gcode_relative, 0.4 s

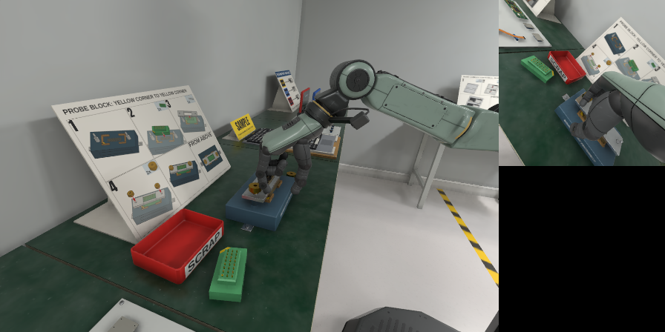R 450 276 89, 1 0 -100, 78 62 1, 28, tips 19 22 148, 21 84 149, 8 52 89, -13 48 79. Camera 206 703 353, 56 -72 -40, -78 -62 3

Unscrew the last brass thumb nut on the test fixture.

G91 G1 X22.7 Y-10.0 Z0.2 A0.0 B0.0 C0.0 S31.3
M100 (index) -1.9 7.5 0.8
